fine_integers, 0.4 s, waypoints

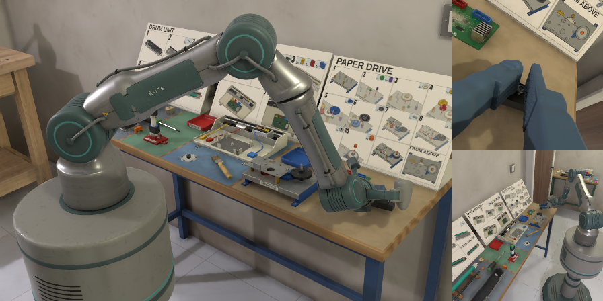R 338 -625 37, 85 -29 -44, -22 -95 21, 8. Base. Camera -819 -651 741, 83 31 -46, 32 -94 -6
33765,-62505,3687,24393,-1189,14576,789,0,0,0

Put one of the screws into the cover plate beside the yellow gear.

33751,-62527,4514,24404,-1157,14504,689,-1,-10,1
